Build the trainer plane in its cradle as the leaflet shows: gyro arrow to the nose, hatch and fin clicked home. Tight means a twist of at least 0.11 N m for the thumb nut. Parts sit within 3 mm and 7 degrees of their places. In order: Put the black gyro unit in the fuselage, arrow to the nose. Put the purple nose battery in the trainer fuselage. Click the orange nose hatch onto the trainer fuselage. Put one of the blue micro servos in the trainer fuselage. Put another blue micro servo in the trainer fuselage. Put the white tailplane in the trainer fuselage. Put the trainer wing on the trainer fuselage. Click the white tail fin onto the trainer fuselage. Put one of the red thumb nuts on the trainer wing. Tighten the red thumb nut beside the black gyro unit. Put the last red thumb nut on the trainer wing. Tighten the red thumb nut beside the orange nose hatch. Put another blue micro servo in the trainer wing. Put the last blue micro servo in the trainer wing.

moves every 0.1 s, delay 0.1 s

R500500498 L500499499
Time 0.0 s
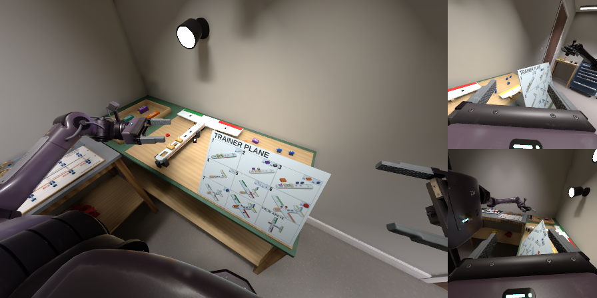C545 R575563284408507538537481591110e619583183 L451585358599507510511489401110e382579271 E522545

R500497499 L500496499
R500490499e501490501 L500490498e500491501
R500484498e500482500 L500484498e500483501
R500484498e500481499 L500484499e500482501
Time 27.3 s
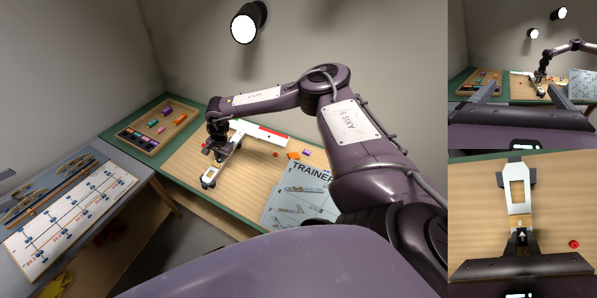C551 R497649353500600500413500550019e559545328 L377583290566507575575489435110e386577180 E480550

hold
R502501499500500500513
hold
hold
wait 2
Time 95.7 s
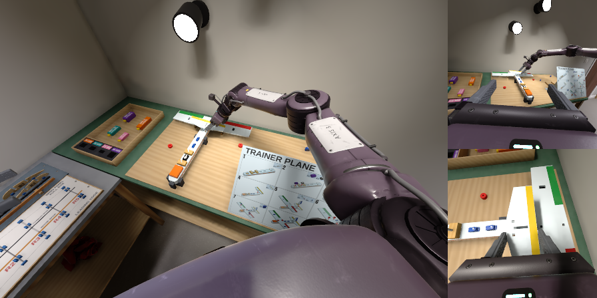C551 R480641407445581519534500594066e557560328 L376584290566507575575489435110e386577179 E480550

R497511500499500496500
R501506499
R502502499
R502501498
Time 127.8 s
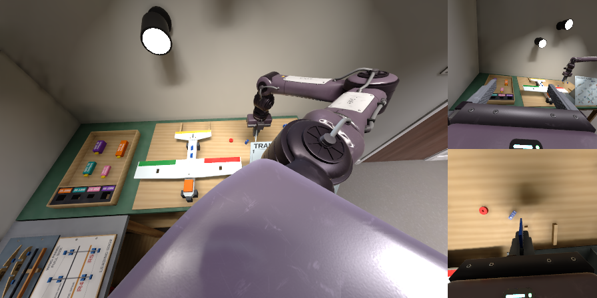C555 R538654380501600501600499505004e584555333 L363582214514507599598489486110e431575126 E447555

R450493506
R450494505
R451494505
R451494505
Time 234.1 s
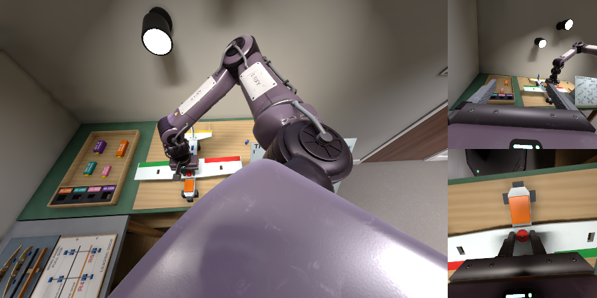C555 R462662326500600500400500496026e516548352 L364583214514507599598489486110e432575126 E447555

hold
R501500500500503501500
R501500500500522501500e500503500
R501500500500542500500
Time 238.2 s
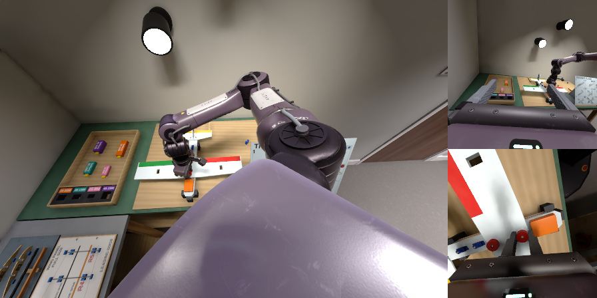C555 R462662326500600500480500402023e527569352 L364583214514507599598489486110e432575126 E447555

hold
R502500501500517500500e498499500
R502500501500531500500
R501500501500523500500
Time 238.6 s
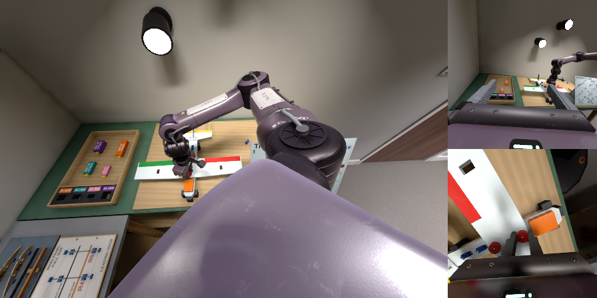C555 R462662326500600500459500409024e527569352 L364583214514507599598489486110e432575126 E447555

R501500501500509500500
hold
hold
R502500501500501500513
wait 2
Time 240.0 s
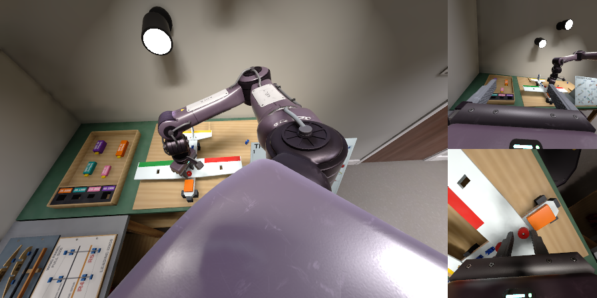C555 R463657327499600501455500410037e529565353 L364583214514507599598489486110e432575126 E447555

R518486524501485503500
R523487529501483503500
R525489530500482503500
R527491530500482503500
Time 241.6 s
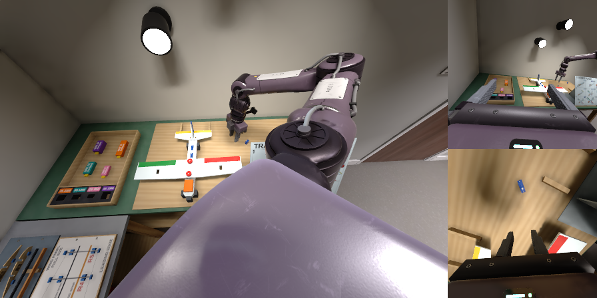C555 R520657377495600495558499419037e575552340 L363583214514507599598489486110e431575125 E447555

R543522522504482497500
R537522517503484497500
R526519511503488497500
R514513506502492498500
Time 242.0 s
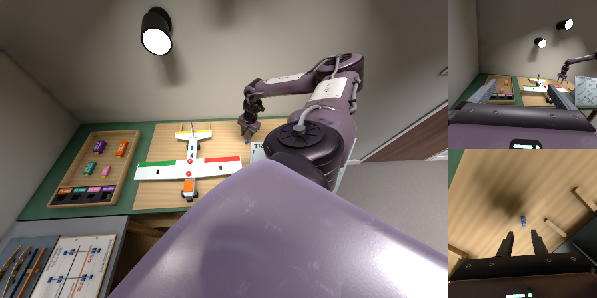C555 R535666385499600498574500433037e575553340 L363582214514507599598489486110e431575125 E447555

R505506501
R501501499
hold
hold
hold
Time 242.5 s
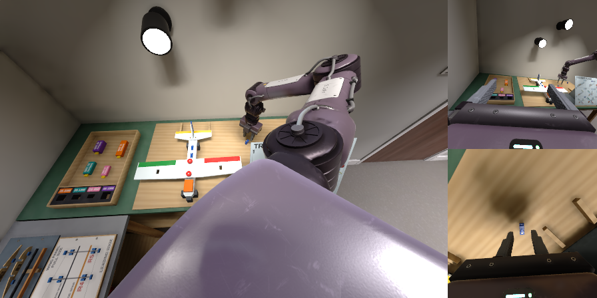C555 R537668386500600500577499437037e575553340 L363583214514507599598489486110e431575125 E447555

hold
R500499499
hold
R500499499
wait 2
R500506499500502500493
R499512499500503500500
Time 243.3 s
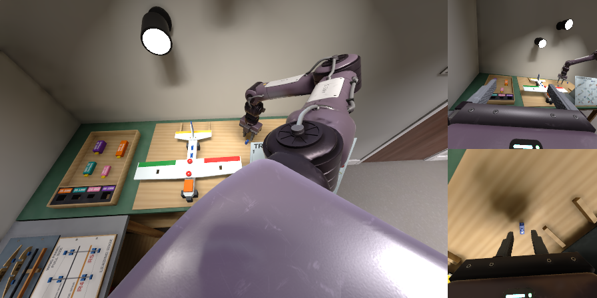C555 R536669386500600500577499436037e574554341 L363583214514507599598489486110e431575126 E447555

R499515500
R500516500501501500500
R501513499
R501509499
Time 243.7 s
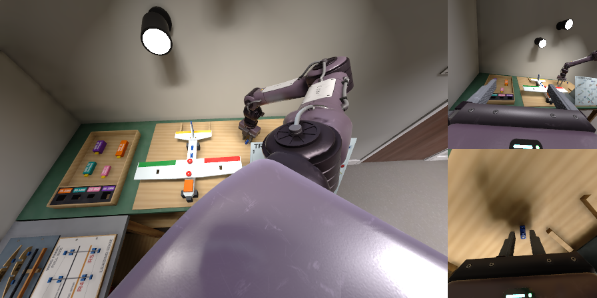C555 R536676385500600500575500434030e571556342 L363583214514507599598489486110e431575125 E447555

R501504499
hold
hold
R501499500500500500470
hold
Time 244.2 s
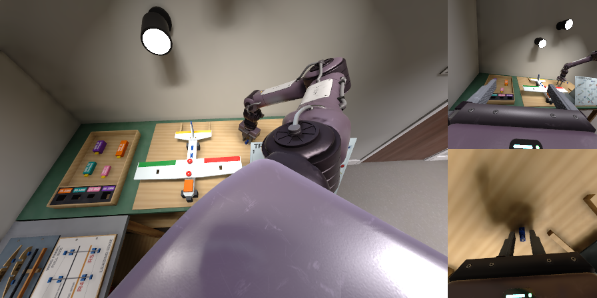C555 R536677385501600500575500434030e571556343 L363583214514507599598489486110e431575125 E447555

hold
R500500499
hold
hold
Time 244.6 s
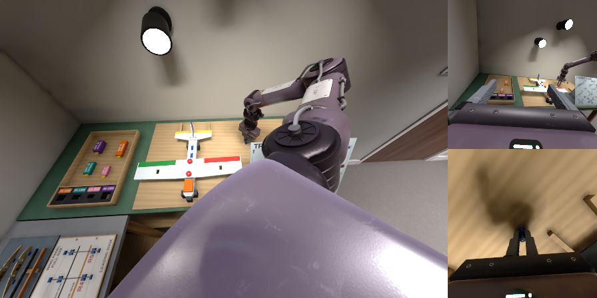C555 R536677386501600500575500434012e571557343 L363583214514507599598489486110e431575125 E447555

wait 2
R501496500
R501491499
R496486499
R488482498
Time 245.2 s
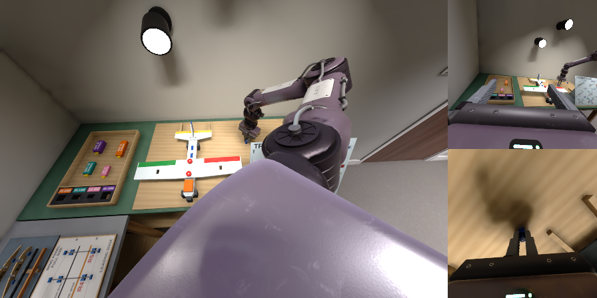C555 R536675385500600500575500434011e571556342 L363583214514507599598489486110e431575125 E447555

R475480497
R461479496
R453481494
R451483493e478504512
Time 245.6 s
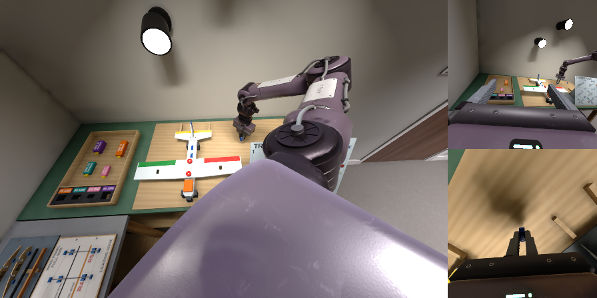C555 R523666384500600500575500434011e568556344 L363583214514507599598489486110e431575126 E447555

R451485491e475503512
R451485490e472503512
R451487488
R451487488
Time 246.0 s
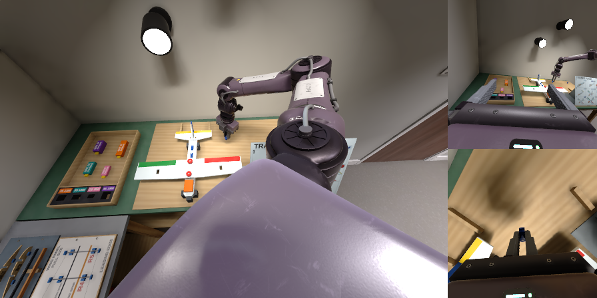C555 R504661381501600500575500434011e560557348 L363583214514507599598489486110e432575125 E447555

R454489488500497500500
R459490488500492501500
R467492489500485501500
R475494491500478500500
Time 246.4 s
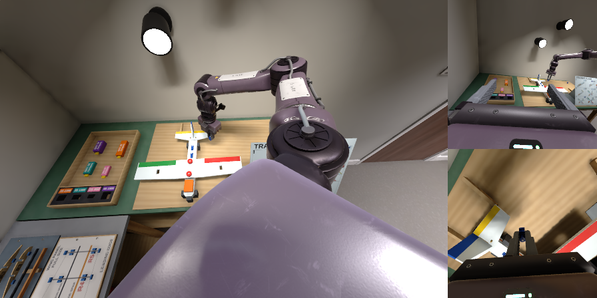C555 R481655375500600500581500441011e545559352 L364583214514507599598489486110e432575125 E447555

R480495493500473500500
R482496493500472500500
R482496492500473500500e481496502
R482496492500473500500
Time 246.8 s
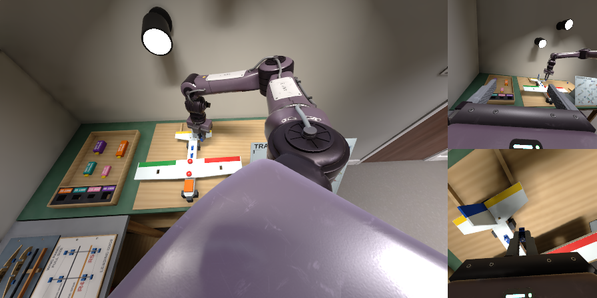C555 R472654372500600500597500477011e537559353 L364583214514507599598489486110e432575125 E447555

R482496492500473500500
R482496492500473500500
R482496492500472501500
R483496491500472501500
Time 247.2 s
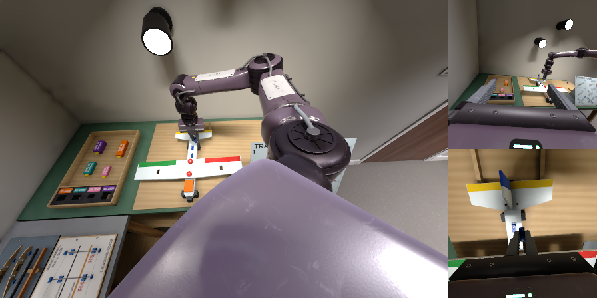C555 R463652369500600500598500519011e530558353 L364583214514507599598489486110e432575125 E447555

R483496491500473500500
R483496491500473500500
R483497490500473500500
R483497490500473500500
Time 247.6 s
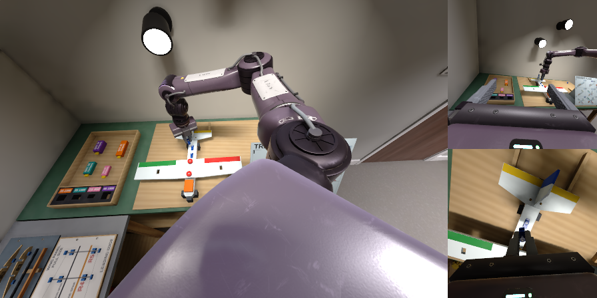C555 R455650365500600500581500558011e523557353 L364583214514507599598489486110e432575125 E447555

R484497490500472500500e481495497
R484497490500472501500e482492497
R484497489500473501500e481495497
R485497489500473500500
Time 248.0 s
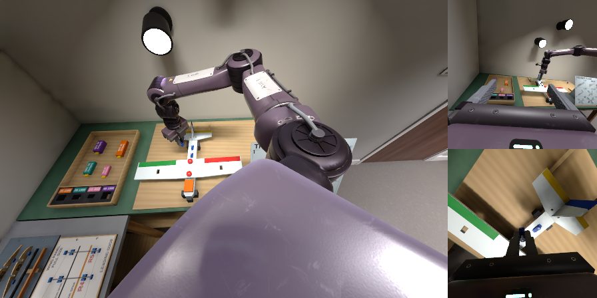C555 R447649360500600500550500586011e516554352 L364583213514507599598489486110e432575125 E447555

R486498488500473500500
R486498488500473500500
R485498488500472500500
R486498488500472500500
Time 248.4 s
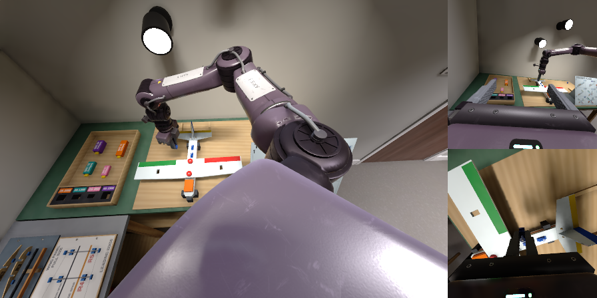C555 R440648355500600500510500599011e509552350 L364583213514507599598489486110e432575125 E447555

R487499487500473501500
R488499487500473501500
R489499486500473500500
R489499486500473500500
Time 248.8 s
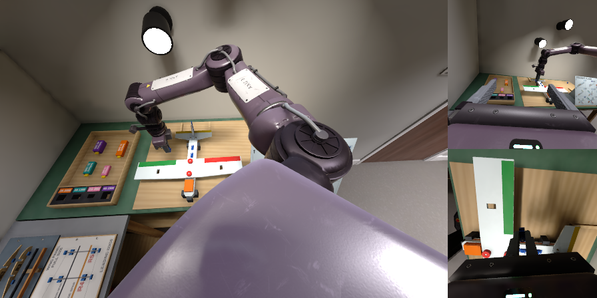C555 R435648350499600500473500596011e504551348 L364583214514507599598489486110e432575125 E447555

R489500485500473500500
R490501485500472500500
R491501485500472500500
R492502485500473500500
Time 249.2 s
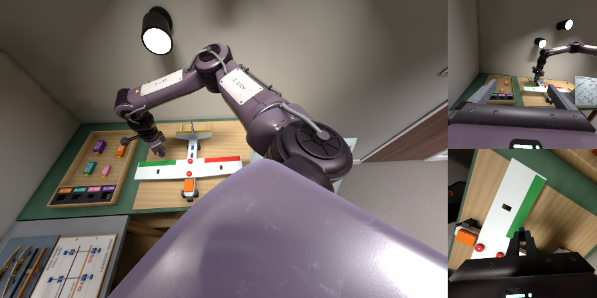C555 R429648343500600500432500573011e497549345 L364583214514507599598489486110e433575126 E447555

R493503484500473500500e485496491
R494504484500473500500e486495492
R496505484500473501500e489497493
R497507485500472500500 Le498499501
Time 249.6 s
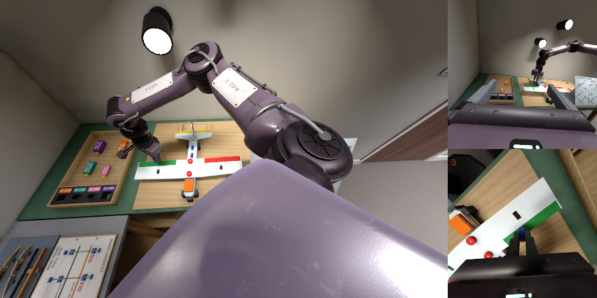C555 R425650337500600500410500544011e493548342 L364583214514507599598489486110e433575126 E447555

R498508488499474500500
R500509492500478500500
R500507494500483501500
R502506497500488500500
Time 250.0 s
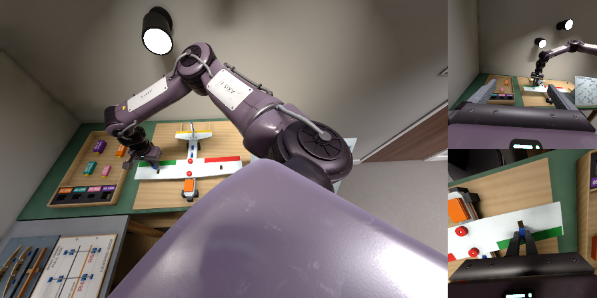C555 R424654331500600500400500507011e489548340 L364583214514507599598489486110e433575126 E447555

R502504499500493500500
R502503500
R502503500
hold
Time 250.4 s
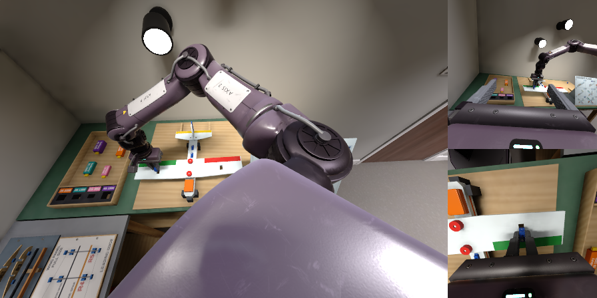C555 R424656330500600500400500494011e488548339 L364583214514507599598489486110e433575126 E447555

R501501500
hold
hold
R502499500
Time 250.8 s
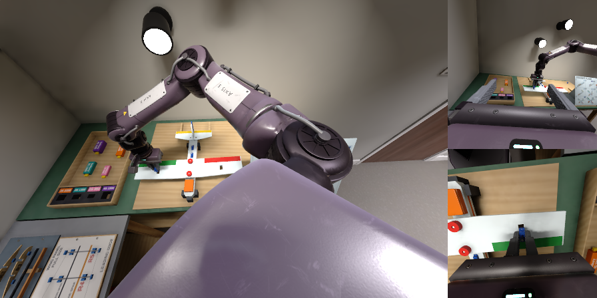C555 R424657330500600500400500495011e488549339 L364583214514507599598489486110e433575126 E447555

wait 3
R502499501
hold
hold
R502500500
hold
hold
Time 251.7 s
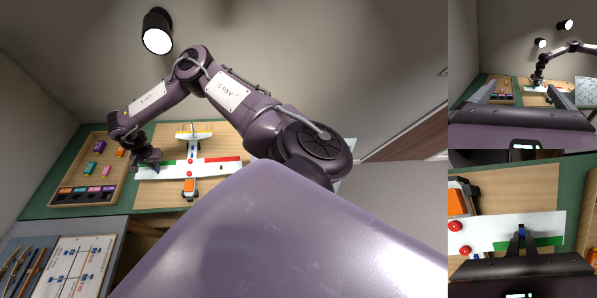C555 R424657331500600500400500495011e488549339 L364583214514507599598489486110e433575126 E447555

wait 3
R502500499500499500500
R503501498500498500500
R502502498
R502502499
R502502500
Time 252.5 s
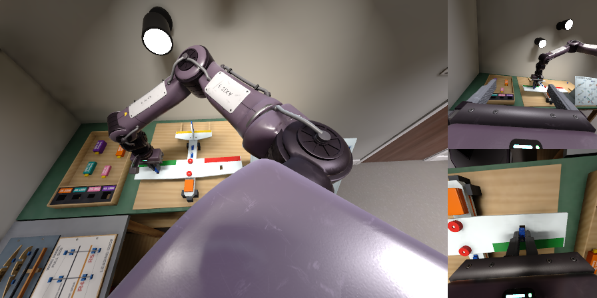C555 R424658330500600500400500493011e488549339 L364583214514507599598489486110e433575126 E447555

R501502500
R501501500
R502501500
R502501500
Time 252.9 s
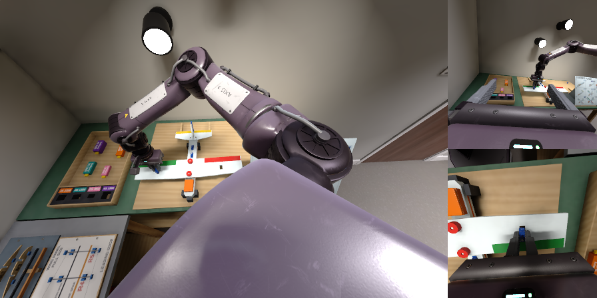C555 R424659330500600500400500493011e488550339 L364583214514507599598489486110e433575126 E447555

R502501500
hold
hold
hold
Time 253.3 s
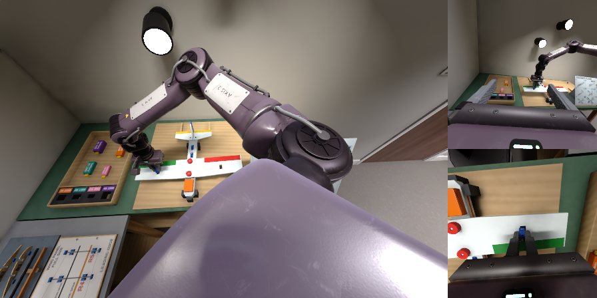C555 R424659330500600500400500493011e488550339 L364583214514507599598489486110e433575126 E447555

R500500499
R500500498
hold
R502499500
R502499500
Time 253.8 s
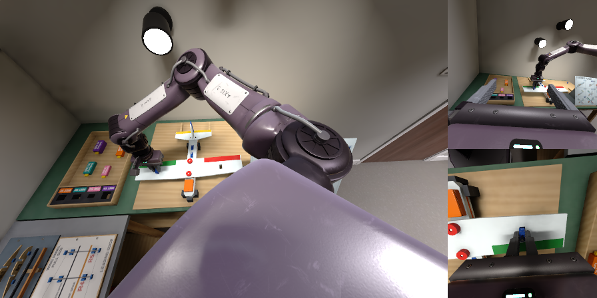C555 R424660329500600500400500493011e487550339 L364583214514507599598489486110e433575126 E447555

hold
hold
R501499500
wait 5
R502502500
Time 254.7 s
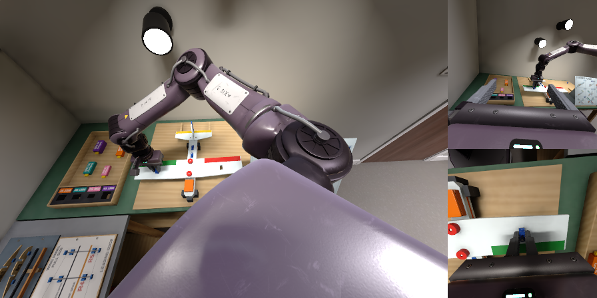C555 R424659329500600500400500493011e487550339 L364583214514507599598489486110e433575126 E447555

R502504500501499500500
R502504500
R502503500
R502503500
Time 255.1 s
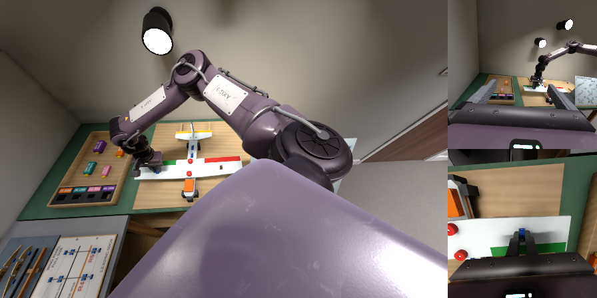C555 R424661329500600501400500492011e487551338 L364583214514507599598489486110e433575126 E447555

R502503500
hold
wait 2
R501499500500501500513
hold
